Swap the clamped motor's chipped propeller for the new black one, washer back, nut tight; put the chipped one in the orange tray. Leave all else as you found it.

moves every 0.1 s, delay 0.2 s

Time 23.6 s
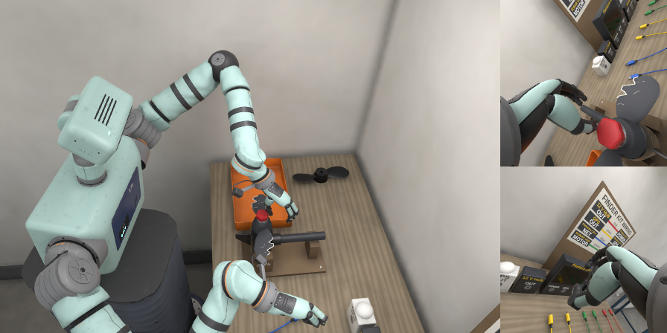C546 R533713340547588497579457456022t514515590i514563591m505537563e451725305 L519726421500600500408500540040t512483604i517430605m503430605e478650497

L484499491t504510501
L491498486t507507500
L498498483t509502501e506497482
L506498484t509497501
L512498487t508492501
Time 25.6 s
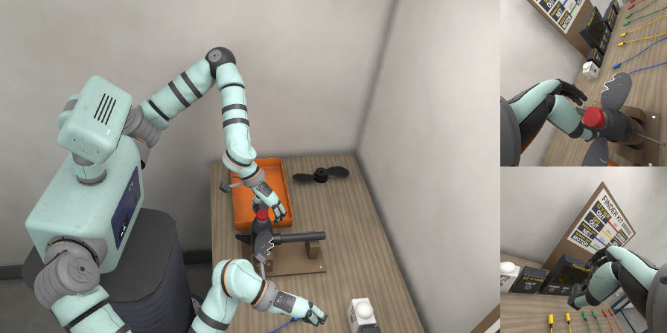C546 R532713340547588496579456456022t514515590i514563591m505537563e451725305 L511726421500600500414500552054t510497604i517430605m503430605e477650499

Lt502494500
L499499496t501493500
L499498488t500492500
L502498484t500491500
L508499485t500489500
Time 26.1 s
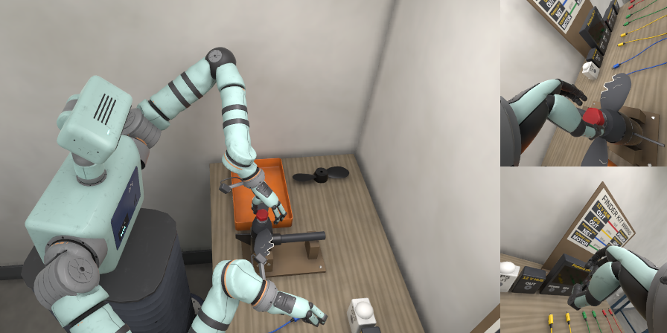C546 R532713341547588496579456456022t514515590i514563591m505537563e451725305 L511726420500600500414500552054t515497604i517430605m503430605e477650498

L514499490t499488500
L517498497t496488500
L515498506t495492500
L510498512t495497500
L504498516t498504500
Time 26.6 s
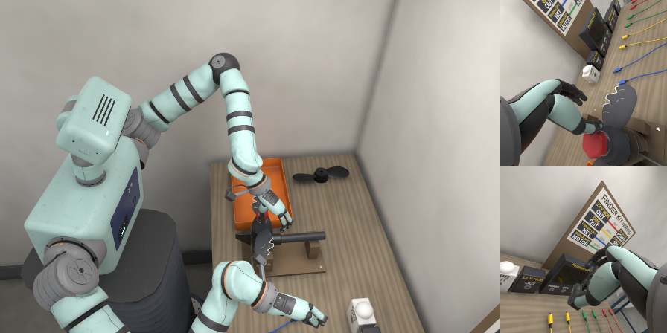C546 R532713340547588497579457456022t514515590i514563591m505537563e451725305 L516726414500600500414500551044t517487604i517430605m503430605e480650492

L498498518t499506500
L491499518
L483499516t501506500
L476499508t501505500
L473499497t501503500
